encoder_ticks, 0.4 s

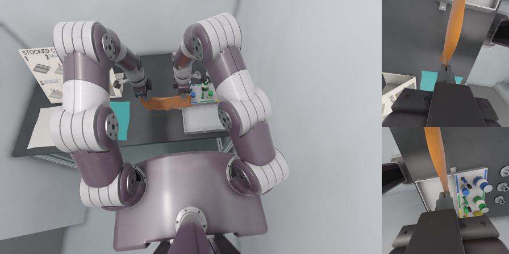R joints -22 51 -2 97 1 34 -69, 474 -18 183, -1 1 -100, 100 0 -1, 2. L joints -3 35 22 91 0 32 -87, 476 166 185, 0 0 -100, -100 1 0, 2. Torso joints 809. Base. Head -6 66. Camera 3 -5 861, 40 -4 -91, -10 -100 0
1795,2625,2022,3156,2059,2438,1268,2,2011,2446,2296,3087,2048,2413,1056,2,809,0,0,2048,1983,2798

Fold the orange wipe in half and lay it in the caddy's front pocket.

1890,2592,2044,3201,2053,2406,1177,0,1910,2467,2286,3056,2055,2431,1151,1,809,0,0,2048,1984,2798
